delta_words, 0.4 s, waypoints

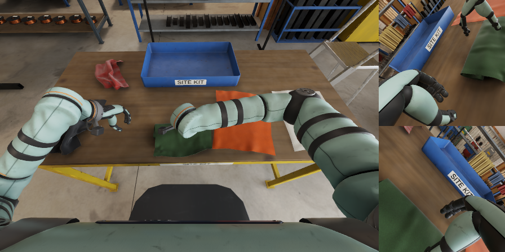R -17 494 305, 1 100 0, -2 0 100, 76, tips 13 -5 105, 18 83 106, 3 84 106. L -239 449 275, 2 99 -11, -44 -9 -90, 24, tips 13 -21 104, 18 -57 105, 4 -58 105. Base. Head 0 55. Camera 556, 0 86 52, 100 0 0

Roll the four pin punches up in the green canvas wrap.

R left 5 down 18 away 4 tipaway 0 close 1t500501500i500500500m500500500 L right 0 close 1i500500500m500500500 B500500500
